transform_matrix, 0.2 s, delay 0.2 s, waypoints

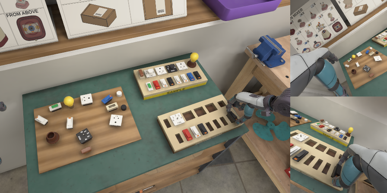R 583 -501 68, -7 18 -98, 100 4 -6, 31, tips 22 21 153, 22 89 154, 9 56 79. L 609 330 412, 0 0 -100, -100 0 0, 119, tips 22 14 152, 30 -130 154, 6 -130 154. Base. Camera 311 92 862, 52 -24 -82, -35 -94 5
right matrix: -0.031 0.997 -0.068 0.583 0.982 0.043 0.182 -0.501 0.185 -0.061 -0.981 0.068; gripper: 0.031; thumb: 0.022 0.021 0.153; index: 0.022 0.089 0.154; middle: 0.009 0.056 0.079
left matrix: -0.001 -1.000 0.001 0.609 -1.000 0.001 -0.004 0.330 0.004 -0.001 -1.000 0.412; gripper: 0.119; thumb: 0.022 0.014 0.152; index: 0.030 -0.130 0.154; middle: 0.006 -0.130 0.154
base: 0.000 0.000 0.000

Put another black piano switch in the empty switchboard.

right matrix: -0.037 0.999 0.001 0.580 0.999 0.037 0.020 -0.495 0.020 0.002 -1.000 0.060; gripper: 0.016; thumb: 0.024 0.045 0.148; index: 0.025 0.068 0.149
left matrix: 0.000 -1.000 0.000 0.610 -1.000 0.000 -0.001 0.330 0.001 0.000 -1.000 0.412
